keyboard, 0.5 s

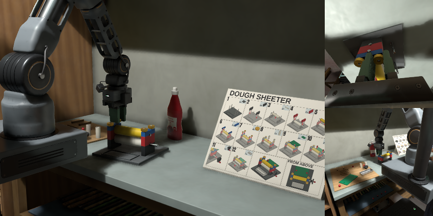R -153 372 1503, 0 100 0, 59 0 81, 20. Base. Camera 483, 0 22 98, 100 0 0

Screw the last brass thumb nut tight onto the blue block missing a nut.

> e58 x6
